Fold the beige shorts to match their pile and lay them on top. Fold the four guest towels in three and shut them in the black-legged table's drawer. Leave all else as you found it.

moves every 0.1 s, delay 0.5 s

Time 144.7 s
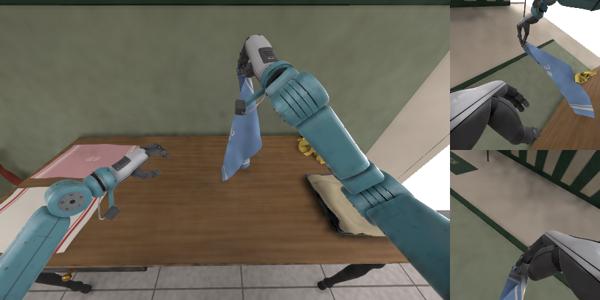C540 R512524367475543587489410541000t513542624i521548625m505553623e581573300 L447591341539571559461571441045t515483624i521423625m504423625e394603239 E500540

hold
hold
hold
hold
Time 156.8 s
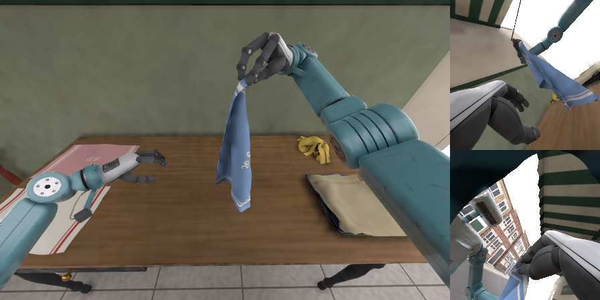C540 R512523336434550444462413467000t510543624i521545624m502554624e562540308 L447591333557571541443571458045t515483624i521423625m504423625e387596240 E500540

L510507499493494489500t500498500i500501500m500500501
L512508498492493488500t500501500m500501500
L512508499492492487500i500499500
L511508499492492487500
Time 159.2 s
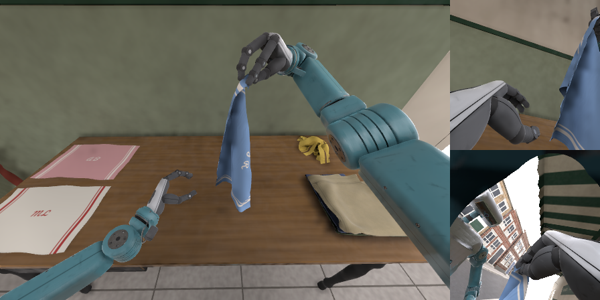C540 R512524336434550444462413467000t510543624i521545624m502554624e562540308 L472606331580531551537542417042t515482624i521425625m504424625e391600239 E500540

L513508498492492488500
L513508498492493488500
L511507498493494489500
L506504499496496494500
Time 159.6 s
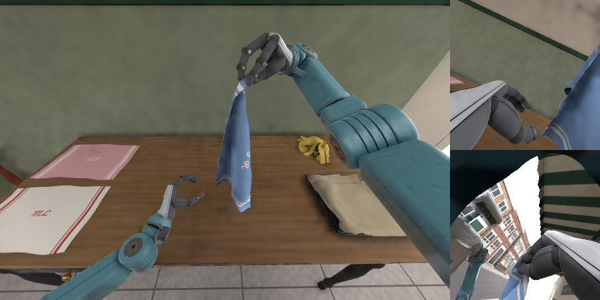C540 R512524336434550444462413467000t510543624i521545624m502554624e562540308 L478609331579522557553524418042t515482624i521425625m504424625e400607236 E500540

hold
L500500500
hold
hold
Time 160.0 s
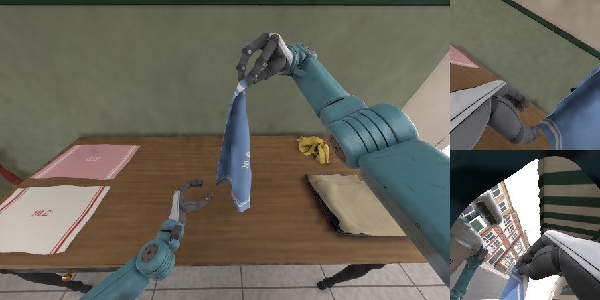C540 R512524336434550444462413467000t510543624i521545624m502554624e562540308 L483612331576515563564504423042t515482624i521425625m504424625e410613233 E500540

L504500504
L508501509
L511502513
L511502513
L511502512
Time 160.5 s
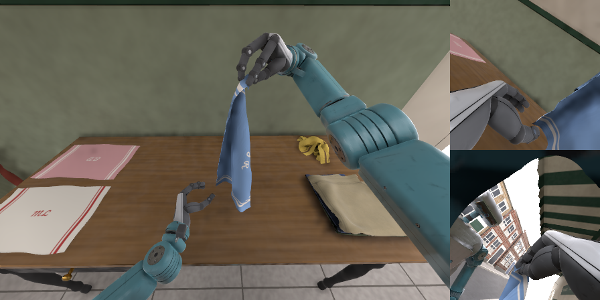C540 R512524336434550443462413467000t510543624i521545624m502554624e562540308 L484613331575514565566500425042t515482624i521425625m504424625e412613233 E500540

L511502512500501500500
L511502513
L511502513
L511502513
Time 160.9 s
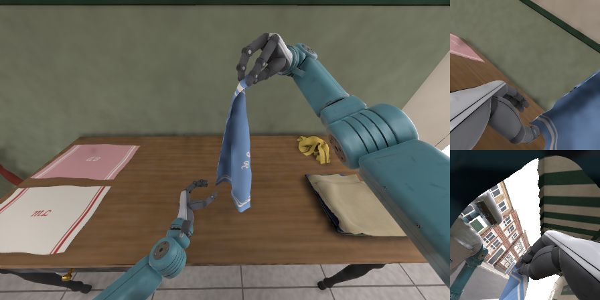C540 R512524336434550443462413467000t510543624i521545624m502554624e562540308 L487614335575514565566500425042t515482624i521425625m504424625e416615237 E500540

L511502512
L508501508
hold
hold
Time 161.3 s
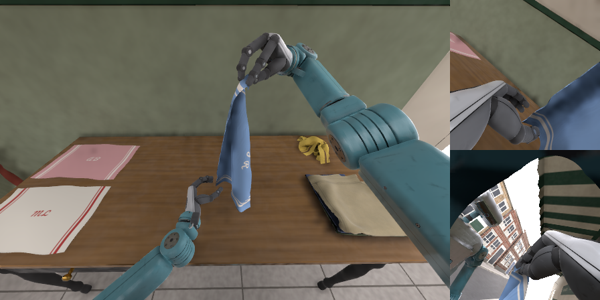C540 R512524336434550444462413467000t510543624i521545624m502554624e562540308 L492614340575514564565500424042t515482624i521425625m504424625e421616242 E500540

hold
Lt500496500i500504500m500504500
Lt500495500i500505500m500505500
Li500505500
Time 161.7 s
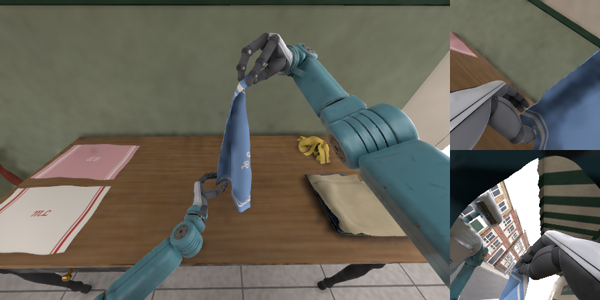C540 R512524336434550443462413467000t510543624i521545624m502554624e562540308 L496615344575514564565500424042t515482624i521425625m504424625e424616245 E500540

Lt500496500i500505500m500505500
Lt500496500i500505500m500505500
Li500505500m500505500
Lt500496500i500505500m500505500
Lt500496500i500505500m500505500
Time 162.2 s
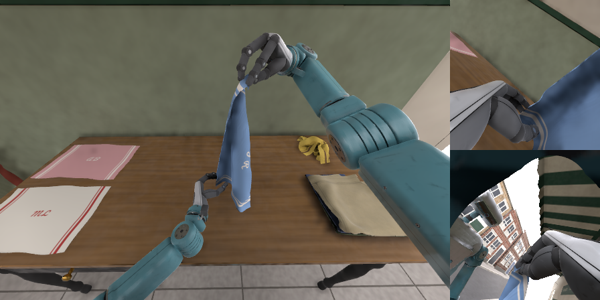C540 R512524336434550443462413467000t510543624i521545624m502554624e562540308 L495615344575514564565500424034t515478624i521429625m504429625e424616245 E500540

Lt500496500i500505500m500505500
Lt500496500i500505500m500505500
Lt500496500i500505500m500505500
Lt500496500i500506500m500505500
